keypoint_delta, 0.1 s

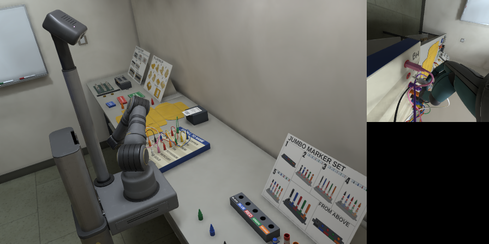R -388 897 1577, 70 59 40, -50 0 87, 2, tips 15 28 91, 15 47 93, 5 38 53. Base. Camera 981, -6 45 89, 99 14 0

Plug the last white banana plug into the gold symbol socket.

R500504500498500504503500496t502515491i504484489m500500500 B500500500
